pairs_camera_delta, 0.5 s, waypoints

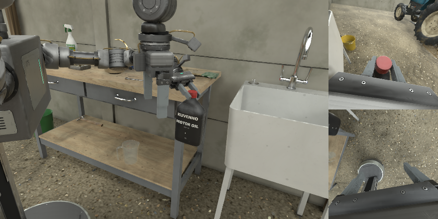R -24 -17 485, -3 92 39, 31 38 -87, 110. L 114 -55 814, 47 72 -51, -84 18 -51, 38. Camera 1215, 3 -92 -39

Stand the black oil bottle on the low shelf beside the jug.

R: position x=-1 y=-1 z=+0 | L: position x=+34 y=+188 z=+0 rotation rx=+0.5 ry=-5.8 rz=-2.7 grip=-38
